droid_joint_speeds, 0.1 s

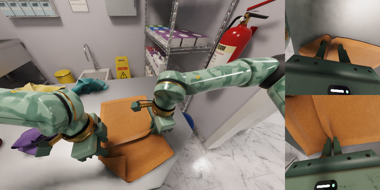R joints 116 37 -98 129 -112 89 -33, 406 -92 857, -1 15 -99, 99 13 1, 9. L joints 127 38 -107 137 117 -77 36, 373 94 864, 1 -17 -99, 99 13 -1, 36. Torso joints 179. Base. Head -10 42. Camera 224 -15 1217, 73 -13 -67, -17 -98 0

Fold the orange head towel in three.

[0.00, 0.01, 0.00, 0.01, 0.00, 0.00, 0.00, 0.96, 0.01, -0.01, 0.00, 0.00, 0.00, 0.00, 0.01, 0.67, 0.000, 0.000, 0.000, 0.00, 0.00, 0.00]
